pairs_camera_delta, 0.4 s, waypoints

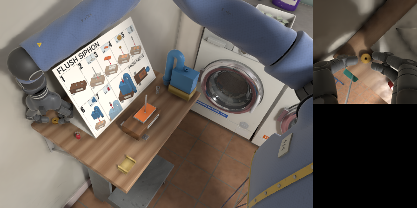R -393 62 990, -6 54 84, 98 -11 14, 32, tips 0 -28 158, 15 26 160, -15 27 160. Camera 828, 8 -66 -75

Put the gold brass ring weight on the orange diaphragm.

position x=-1 y=+4 z=+5 rotation rx=-0.8 ry=-0.1 rz=+0.1 grip=-1 thumb thumb_x=+0 thumb_y=+1 thumb_z=+0 index index_x=+0 index_y=+0 index_z=+0 middle middle_x=+0 middle_y=-1 middle_z=+0
